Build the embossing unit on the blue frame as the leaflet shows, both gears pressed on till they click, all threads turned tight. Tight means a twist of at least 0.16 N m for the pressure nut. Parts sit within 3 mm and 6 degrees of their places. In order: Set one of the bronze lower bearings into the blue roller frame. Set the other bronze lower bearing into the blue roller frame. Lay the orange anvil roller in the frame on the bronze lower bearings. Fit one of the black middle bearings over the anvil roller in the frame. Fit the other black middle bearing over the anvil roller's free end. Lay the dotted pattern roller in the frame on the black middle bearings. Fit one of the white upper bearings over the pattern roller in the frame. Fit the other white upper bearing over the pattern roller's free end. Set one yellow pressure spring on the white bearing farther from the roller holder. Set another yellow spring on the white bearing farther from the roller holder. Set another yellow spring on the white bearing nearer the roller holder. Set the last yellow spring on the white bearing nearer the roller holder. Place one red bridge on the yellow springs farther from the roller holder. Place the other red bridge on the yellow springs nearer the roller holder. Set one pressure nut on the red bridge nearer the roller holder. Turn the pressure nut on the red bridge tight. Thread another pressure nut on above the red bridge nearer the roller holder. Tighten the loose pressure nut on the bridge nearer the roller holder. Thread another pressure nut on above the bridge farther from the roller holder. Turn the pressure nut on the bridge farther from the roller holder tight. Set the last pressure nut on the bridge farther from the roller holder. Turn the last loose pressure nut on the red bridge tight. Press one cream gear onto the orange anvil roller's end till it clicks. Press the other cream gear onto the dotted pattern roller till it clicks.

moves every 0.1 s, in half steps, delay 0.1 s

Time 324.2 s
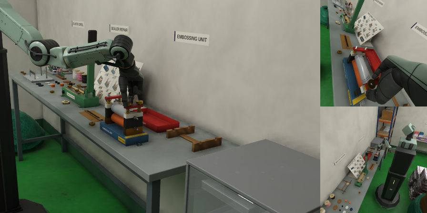C515 R470590590500600500528500596023t519527649i520586650m508553590r487548580e387543591

hold
Ri500498500
Rt500504500i500494500
Rt500507500i501491500
Rt500510500i501489500
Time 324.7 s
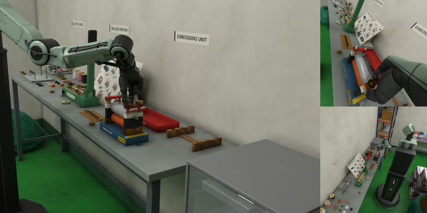C515 R470590590500600500528500596021t520528649i520584650m508553590r487548580e387543591

Rt500511500i501494500
Rt500498500i501494500
Rt501511497i502487496m500500499r500501499
Rt503526491i505473490m500499496r500500497
Rt505540484i507463482r500500496
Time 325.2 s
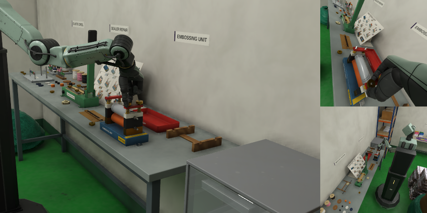C515 R470590590500600500528500596013t519532649i521575651m508553589r487548579e387543591

Rt505540483m500500496
R498500499t506541483i506462481m500500496r500500497
Rm500500496r500500497
Rm500500496r500500497
Rt506539484i507463482m500500496r500501497
